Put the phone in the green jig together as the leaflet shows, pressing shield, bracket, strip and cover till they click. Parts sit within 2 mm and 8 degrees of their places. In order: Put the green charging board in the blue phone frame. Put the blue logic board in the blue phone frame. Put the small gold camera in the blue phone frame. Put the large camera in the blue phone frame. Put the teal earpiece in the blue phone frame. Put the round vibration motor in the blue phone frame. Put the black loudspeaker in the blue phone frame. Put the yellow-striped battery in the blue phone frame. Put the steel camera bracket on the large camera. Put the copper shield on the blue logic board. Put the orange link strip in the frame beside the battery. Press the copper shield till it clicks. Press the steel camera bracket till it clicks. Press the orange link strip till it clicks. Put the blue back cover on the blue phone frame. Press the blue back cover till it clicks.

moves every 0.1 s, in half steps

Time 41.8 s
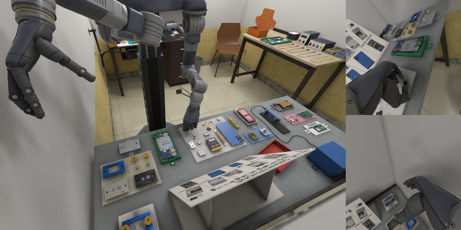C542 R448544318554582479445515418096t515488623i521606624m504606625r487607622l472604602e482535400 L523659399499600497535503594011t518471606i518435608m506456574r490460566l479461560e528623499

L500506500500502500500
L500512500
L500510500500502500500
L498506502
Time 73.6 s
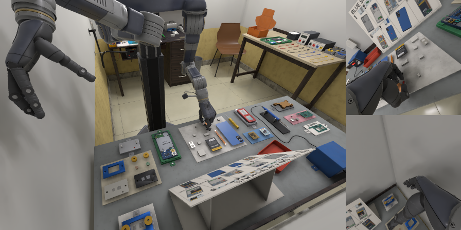C542 R448544318554582479445515418096t515488623i521606624m504606625r487607622l472604602e482535400 L548659407501600498457502590002t517465606i518440608m506457574r490460566l479461560e529621509

Lt500496500
Li501505500
Lt500503500i500503500
Lt500501499i500502499r500500499l500500499
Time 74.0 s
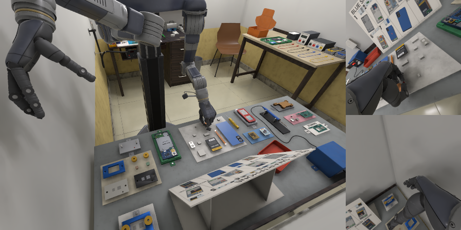C542 R448544318554582479445515418096t515488623i521606624m504606625r487607622l472604602e482535400 L548659407501600498457502590000t517465607i519444608m506457574r490460566l479461560e529621509

Lt501498498i501503498m500500497r500500497l500500497
L500494502t501496498i501504498
L500488502m500500497r500500497
L500484502m500500497r500500497l501499497
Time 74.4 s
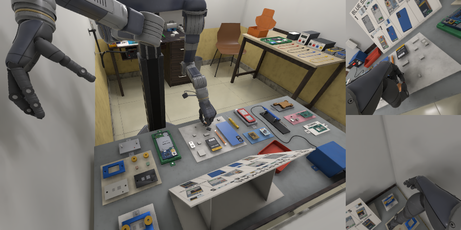C542 R448544318554582479445515418096t515488623i521606624m504606625r487607622l472604602e482535400 L548658407501600498457502590000t518465606i519445608m506457571r490460563l479461557e529621509

L500484502m500500497
L500490502m500500497r500500497
L500496502t500496498m500500497r500499497l500500498
hold
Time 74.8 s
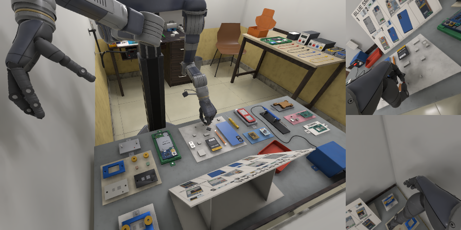C542 R448544318554582479445515418096t515488623i521606624m504606625r487607622l472604602e482535400 L548656407501600498457502590000t518465606i519445608m506456567r490460560l479460554e529622508

Lm500499498l500499498
L498498502498502498500
L494488498490502496500m500499498r500499499
L486476494480500496500
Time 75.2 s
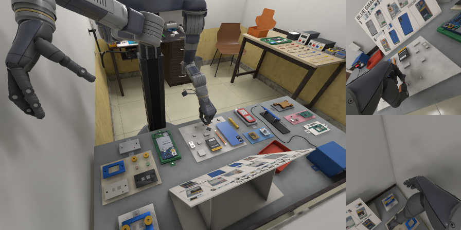C542 R448544318554582479445515418096t515488623i521606624m504606625r487607622l472604602e482535400 L548655406502600495458506590000t518465606i519445608m506455565r490459558l479459553e530621510

L470472480474500498500
L454472466470502498500
L439476449468502502500
L427484437470502506500
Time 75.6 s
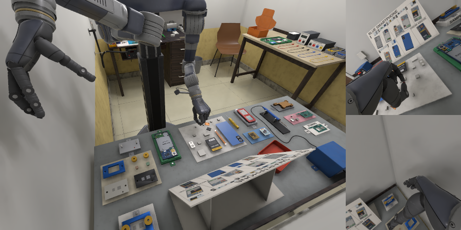C542 R448544318554582479445515418096t515488623i521606624m504606625r487607622l472604602e482535400 L538649398503596473458526587000t518465606i519445608m506455564r490459558l479459552e531620512

L423490431478504506500
L423494429490504506500
L423500427500502506500
L423506427510500504500
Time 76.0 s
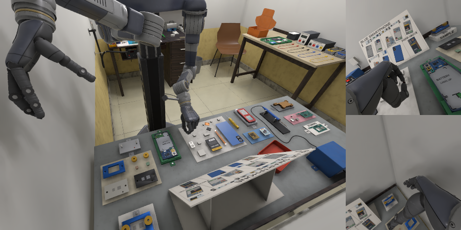C542 R448544318553582479445515418096t515488623i521606624m504606625r487607622l472604602e482535400 L519648379498594465459531586000t518465606i519445608m506455564r490459558l479459552e532624497

L427512431516500498500
L435516439518500494500
L448522453518500492500
L464526468516500490500
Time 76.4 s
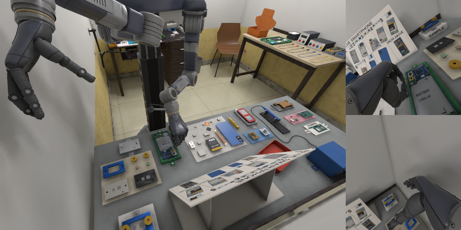C542 R448544318554582479445515418096t515488623i521606624m504606625r487607622l472604602e482535400 L506653367503598479460520589000t518465606i519445608m506455564r490459558l479459552e529622473

L482524482512498492500
L494518494508498496500
L498510502
hold
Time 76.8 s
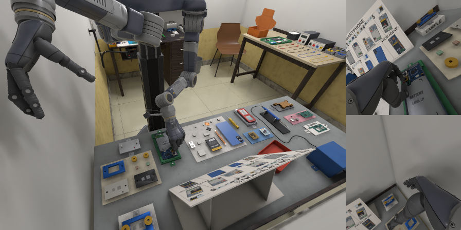C542 R448544318554582479445515418096t515488623i521606624m504606625r487607622l472604602e482535400 L504657365506599484459517590000t518465606i519445608m506455564r490459558l479459552e527620467

hold
hold
L502502502498502500500t500497499r499499500
L502504502i500503498m500500501
L502504502t500498499m500501502r500500501l500500501
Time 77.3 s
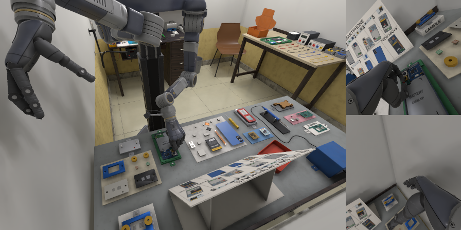C542 R448544318554582479445515418096t515488623i521606624m504606625r487607622l472604602e482535400 L505657365505598483460518590000t518465606i519445608m506455564r490458558l479459552e527621468

Li500502499m500500502
L500500502t500499500i500501500m500499500
Lt500501500i500499500m500499499r500500499l500500499
Lt500502500i500498500
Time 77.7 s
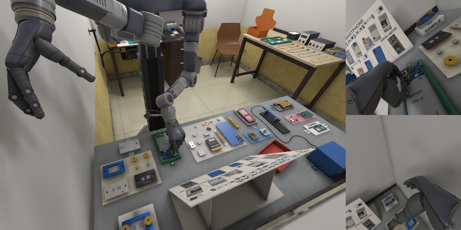C542 R448544318554582479445515418096t515488623i521606624m504606625r487607622l472604602e482535400 L505658365505598483460518590000t518465607i519445608m506455565r490458559l478459553e527621468

Lt500504500i500496500
Lt500502500i499495500m500501503r500500502l500500502
Lm500501506r500501504l500500503
Lm500501507l500501503
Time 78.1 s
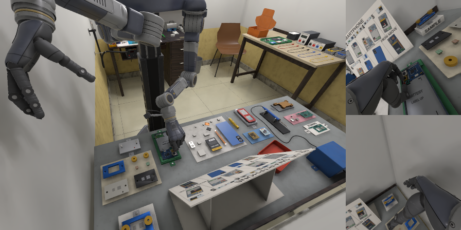C542 R448544318554582479445515418096t515488623i521606624m504606625r487607622l472604602e482535400 L505658365505598483460518590005t517468606i518440608m506456567r490459560l478459554e527621468

Lm500500506
L500492502m500501503r500500502l500500502
L500486502m500500502r500500502l500500502
L502486502m500500502
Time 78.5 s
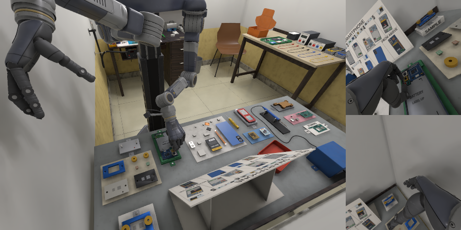C542 R448544318554582479445515418096t515488623i521606624m504606625r487607622l472604602e482535400 L505656365506598483460518590005t517467606i518439608m506457573r490459563l478460557e527621468

L502486502r500500502l500500502
Lr500500502
Ll501500501
Lr500500502l501501501
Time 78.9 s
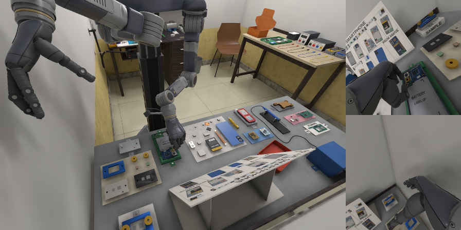C542 R448544318554582479445515418096t515488623i521606624m504606625r487607622l472604602e482535400 L505655365505598483460518590005t517467606i518439608m506457574r490459566l479460559e527621468

Ll501501501
L500498502t500504500i500496500
L502490504496508502500t500507501i499493500
L508482508492518504500t499506500
L518480514490526504500t500503500
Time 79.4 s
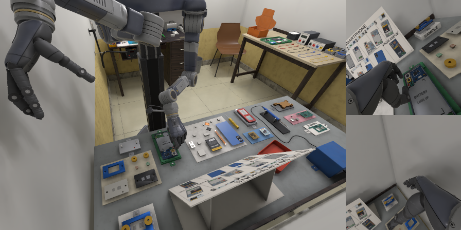C542 R448544318554582479445515418096t515488623i521606624m504606625r487607622l472604602e482535400 L506652366502598479468520593014t517474607i517432608m506457574r490459566l479461559e529622471

L528478522488530504500
L540478530486532502500
L550482537484532498500
L558486541484530492500
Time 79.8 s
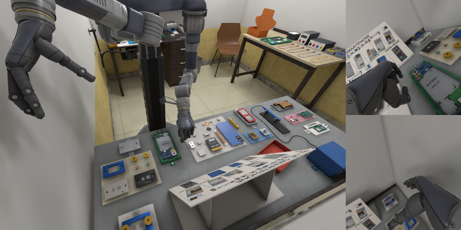C542 R448544318554582479445515418096t515488623i521606624m504606625r487607622l472604602e482535400 L515648372496595469491531595015t517474606i517432608m506457574r490459566l479461559e532624486

L564490545484528488500
L567492549488528486500
L571498551494528482500
L571502549502530480500
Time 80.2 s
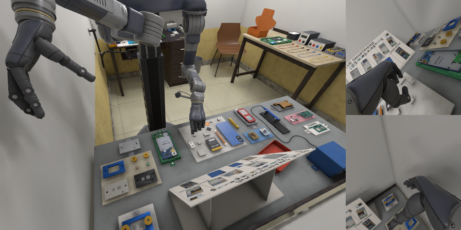C542 R448544318554582479445515418096t515488623i521606624m504606625r487607622l472604602e482535400 L529647381499593463512537592015t517474606i517432608m506457574r490459566l479461559e529623500

L570504547506530482500
L564508543512530486500
L558512539518530488500
L554514533520530492500
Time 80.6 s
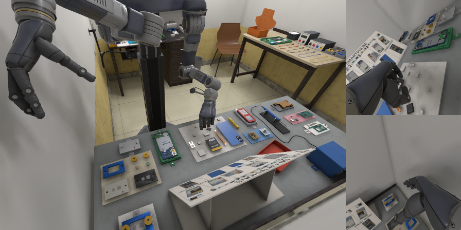C542 R448544318554582479445515418096t515488623i521606624m504606625r487607622l472604602e482535400 L545649392502596473539524589015t517474606i517432608m506457574r490459566l479461559e527623498

L548516531520528496500
L540520526520528498500
L532524520522528500500
L524524514520528502500
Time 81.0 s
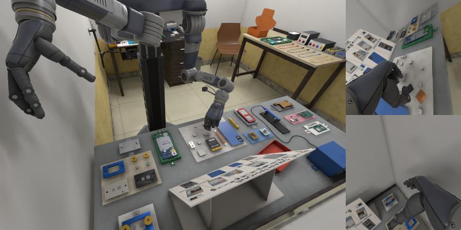C542 R448544318553582479445515418096t515488623i521606624m504606625r487607622l472604602e482535400 L553654397498599488557511581015t517474606i517432608m506457574r490459566l479461559e531624486

L516522508516524502500
L508518504512516502500
L500514502508510500500
hold
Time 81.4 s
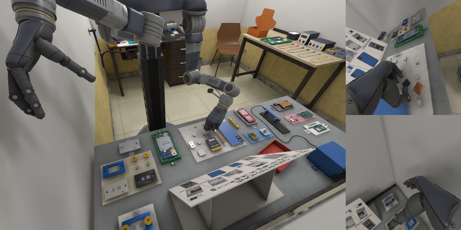C542 R448544318553582479445515418096t515488623i521606624m504606625r487607622l472604602e482535400 L554658398496600496566506575015t517474606i517432608m506457574r490459566l479461559e534623479

L500500502500500500500
hold
hold
L498508500
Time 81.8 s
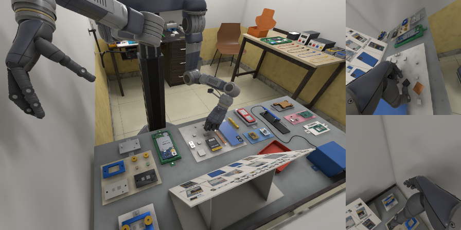C542 R448544318554582479445515418096t515488623i521606624m504606625r487607622l472604602e482535400 L555658398496600496566506575015t517474606i517432608m506457574r490459566l479461559e534623479

L498514498
L498514500
L498508500
L498504502
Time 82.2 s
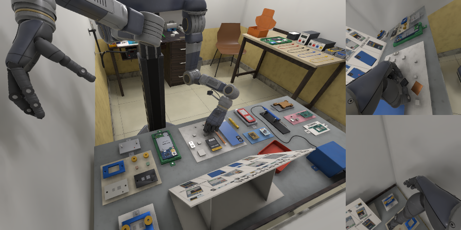C542 R448544318554582479445515418096t515488623i521606624m504606625r487607622l472604602e482535400 L554661398495600496566506575015t517474606i517432608m506457574r490459566l479461559e534623479

hold
hold
Lt500496500i500505500
Lt500495500i501505500
Li501505500
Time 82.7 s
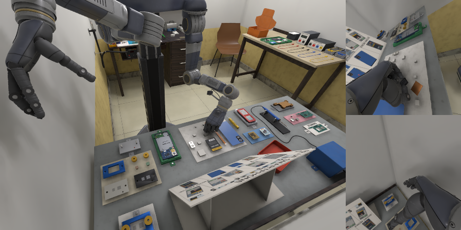C542 R448544318554582479445515418096t515488623i521606624m504606625r487607622l472604602e482535400 L554661398496600496566506575009t517470606i518436608m506457574r490459566l479461559e534623479

Li501506500
Lt500501500i500503500
Lt500501499i500502498m500500499r500500499
Lt500499498i500503497m500500497r500500497l500500497
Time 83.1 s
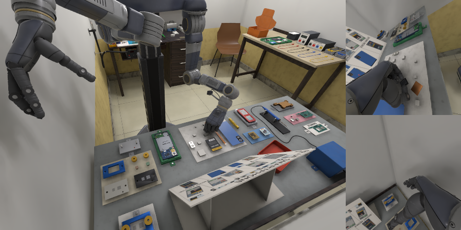C542 R448544318554582479445515418096t515488623i521606624m504606625r487607622l472604602e482535400 L554661398496600496566506575008t517471606i518438608m506457574r490459566l479461559e534623479

L500494502
L500490502t501496499i501504499m500500497r500500497l501500497
L500484500m500500497r500500497l501499498
L500482500m500500497l501499498
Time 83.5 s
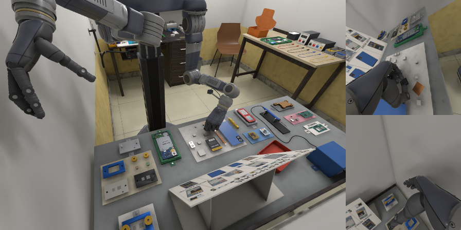C542 R448544318554582479445515418096t515488623i521606624m504606625r487607622l472604602e482535400 L554659398496600496566506575007t518470607i518439608m506456570r490460562l479460556e534623479

L500480502m500500497r500500497l500500498
L500480502m500500497r500500497l500500498
L498488502
L498496502t499498498m500500497r499499498l500499498
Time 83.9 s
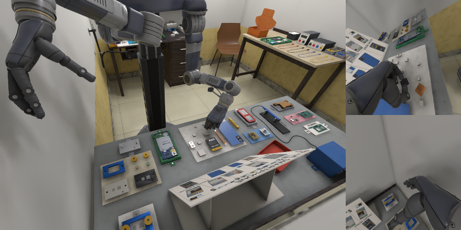C542 R448544318554582479445515418096t515488623i521606624m504606625r487607622l472604602e482535400 L554656398496600496566506575007t518469607i518439608m506456567r491460559l479460553e535623478

hold
hold
L494488502494490498500m500499499r500499499
L488478502490480496500
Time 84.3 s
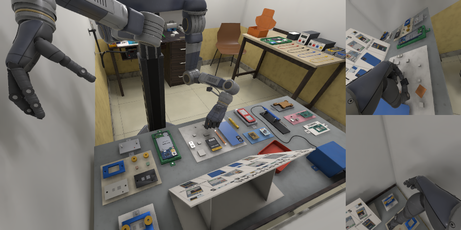C542 R449544318553582479445515418096t515488623i521606624m504606625r487607622l472604602e482535400 L554654398497600493562508578007t518469607i518439608m506456564r490458558l479459552e534623480

L474476500486474496500
L458476498480470496500
L446478495478470500500
L436482495476472504500
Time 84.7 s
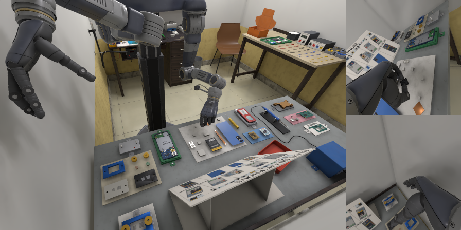C542 R448544318554582479445515418096t515488623i521606624m504606625r487607622l472604602e482535400 L544649396501598478544519588007t518469607i518439608m506456564r490458558l479459552e528624494

L430488493476472508500
L426490491478472512500
L416494489484472516500
L408496487492472518500
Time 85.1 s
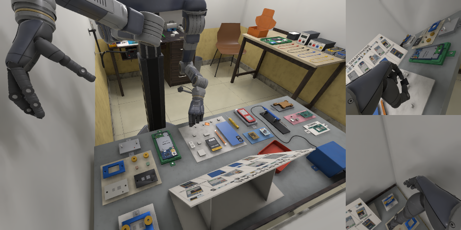C542 R448544318554582479445515418096t515488623i521606624m504606625r487607622l472604602e482535400 L526648393499594466522534592007t518469607i518439608m506456564r490458558l479459552e526621509

L408498485502472520500
L414502483512474520500
L426504483520476518500
L436508485526478516500
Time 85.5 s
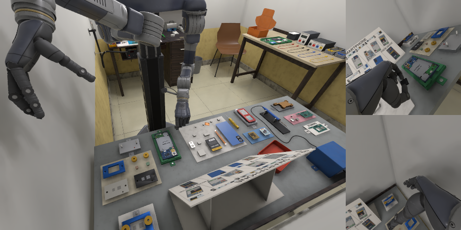C542 R448544318554582479445515418096t515488623i521606624m504606625r487607622l472604602e482535400 L510648390492596473502528596007t518469606i518439608m506456564r490458558l479459552e529623504

L444510487530478514500
L452512489530478512500
L458516490528478510500
L466518492528478508500
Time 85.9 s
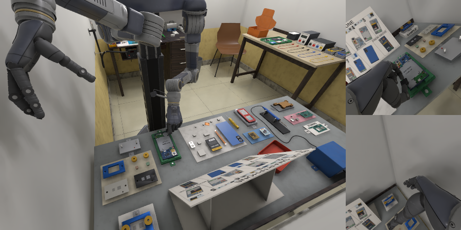C542 R448544318553582479445515418096t515488623i521606624m504606625r487607622l472604602e482535400 L497652387485599495482502598007t518469606i518439608m506456564r490458558l479459552e533624487

L478518494528480508500
L488518496524484508500
L494518500514490506500
L498516502506496502500
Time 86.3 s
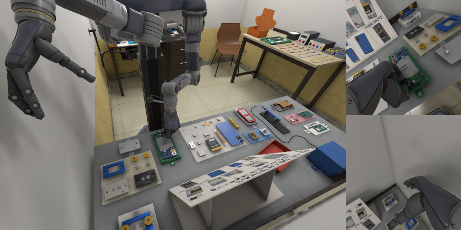C542 R448544318554582479445515418096t515488623i521606624m504606625r487607622l472604602e482535400 L494657387480598508472487595007t518469606i518439608m506456564r490458558l479459552e534623476

L500508502
hold
hold
L500500502498498502500t499499499
L500500504496498502500i500504498m500500501
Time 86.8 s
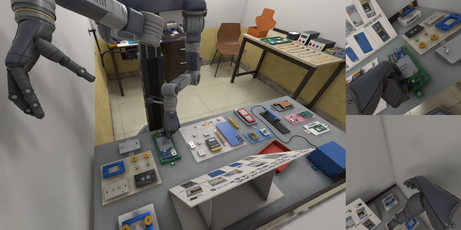C542 R448544318554582479445515418096t515488623i521606624m504606625r487607622l472604602e482535400 L494657387480598507471487595007t518469607i518439608m506456564r490458558l479459552e534623476

L500502504t499500499i500503498m500500502r500500501l500500501
Li500502499
Lt500499500i500501500m500500499
Lt501500500i500499500r500500499l500500499
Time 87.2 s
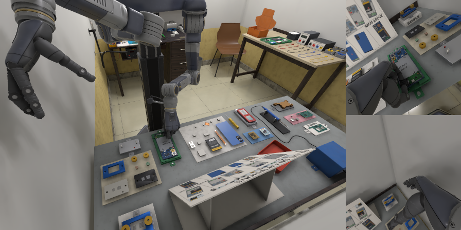C542 R448544318554582479445515418096t515488623i521606624m504606625r487607622l472604602e482535400 L494658387480598506471488595008t517470606i518439608m506456566r490458558l478459553e534623477

Lt500502500i500497500
Lt500504500i500496500
Lt500502500i500496500m500501502r500500502l500500502
Lm500501506l500500502
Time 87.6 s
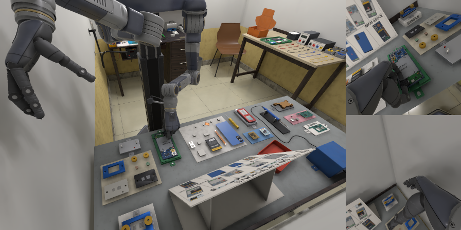C542 R448544318554582479445515418096t515488623i521606624m504606625r487607622l472604602e482535400 L494658387480598506471488595012t517472607i518436608m506456564r490458557l478459552e534623477

Lm500500506r500501506l501501505
Lm500500506l500501503
L500492502m500500505r500501505l500500503
L500486502r500500502l500500502
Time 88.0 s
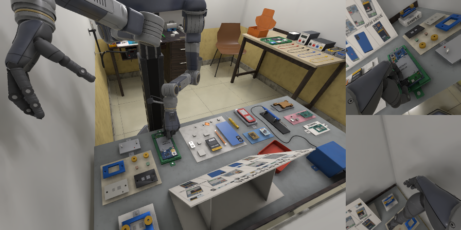C542 R448544318554582479445515418096t515488623i521606624m504606625r487607622l472604602e482535400 L494657387480598506471488595012t518472607i518434608m506457572r490460564l478460557e534623477

L500486502r500500502
L500486502
Ll501500501
hold
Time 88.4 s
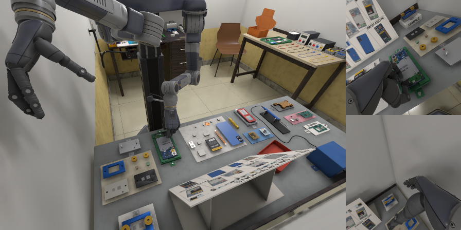C542 R448544318554582479445515418096t515488623i521606624m504606625r487607622l472604602e482535400 L494655387480598506471488595012t518472607i518434608m506457574r490460565l478460558e534623476

hold
Ll500501501
L502498502498498500500t499504500i499496500
L502492502494498498500t498512501i498488500
L504486502488498496500t497517509i497480512
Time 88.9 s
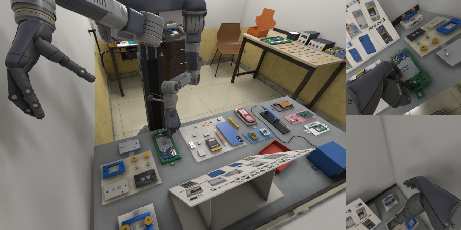C542 R448544318554582479445515418096t515488623i521606624m504606625r487607622l472604602e482535400 L495654387481598503470491595023t516479607i517427608m506457574r490460566l479461560e534623477

L510482502482496494500t498519516i498475518
L520478500478494494500t500520516i499483515
L532478496476494494500t501515509i501490505
L542480494474494492500t500508503
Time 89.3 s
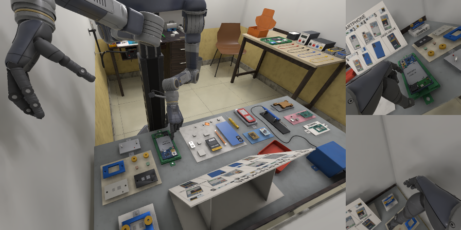C542 R448544318554582479445515418096t515488623i521606624m504606625r487607622l472604602e482535400 L500649386486598486466509594057t516502625i515405625m506457574r490460566l479461560e534624484

L552482493474494492500i500498500
L556484491474496492500t499501500
L562488487476496490500
L566490487478496490500
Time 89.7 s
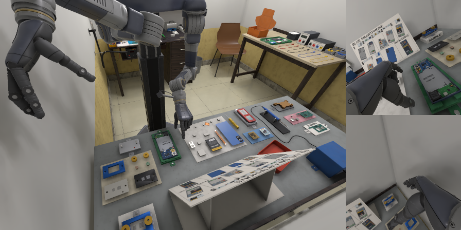C542 R448544318554582479445515418096t515488623i521606624m504606625r487607622l472604602e482535400 L514646382494594467465529589059t515503625i515403625m506457574r490460566l479461560e532624495

L570492485486496492500
L572494483492496492500
L574496479498498494500
L574500479506498494500
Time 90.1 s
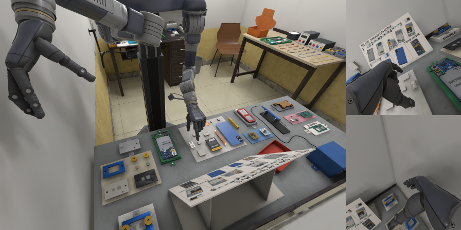C542 R448544318554582479445515418096t515488623i521606624m504606625r487607622l472604602e482535400 L531645378500593463464534587059t515503625i515403625m506457574r490460566l479461560e530624497

L574502479514498496500
L572504479522500498500
L566506481524500500500
L558510483524500500500
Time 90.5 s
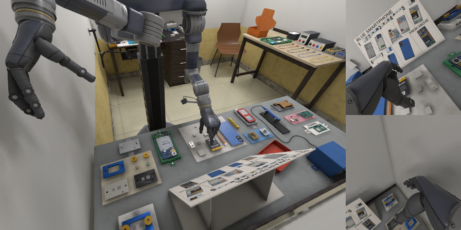C542 R448544318554582479445515418096t515488623i521606624m504606625r487607622l472604602e482535400 L546647373501598479464520591059t515503625i515403625m506457574r490460566l479461560e533624485

L548514485524500500500
L538516488522498500500
L526518492520498500500
L514518496516500500500
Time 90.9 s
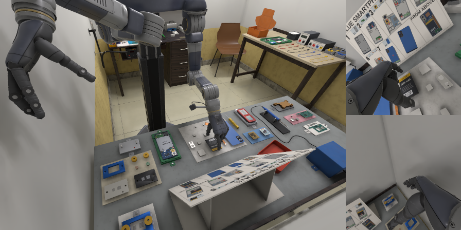C542 R448544318553582479445515418096t515488623i521606624m504606625r487607622l472604602e482535400 L554651371500600496464504593059t515503625i515403625m506457574r490460566l479461560e538622474

L506514498510500500500
L502508500
L498504502
hold
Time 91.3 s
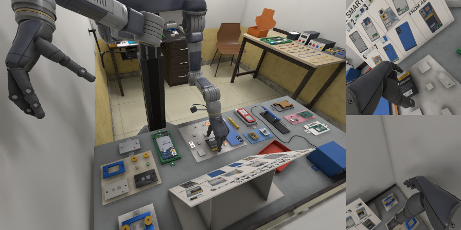C542 R448544318554582479445515418096t515488623i521606624m504606625r487607622l472604602e482535400 L554653371500600499464501593059t515503625i515403625m506457574r490460566l479461560e539621472

hold
hold
L500506502502500500500
L502512502
L502512502
